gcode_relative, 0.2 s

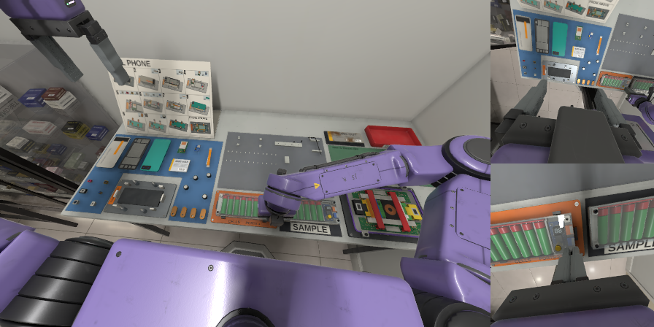R 263 -57 847, 0 0 -100, 8 -100 0, 5. L 406 346 1199, 0 0 -100, 0 -100 0, 94. Base. Head 7 58. Camera 119 8 1383, 53 7 -85, 12 -99 0

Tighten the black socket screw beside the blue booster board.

T1 G91 G1 X0.0 Y-0.3 Z0.0 A0.0 B0.0 C-25.2 S0.0
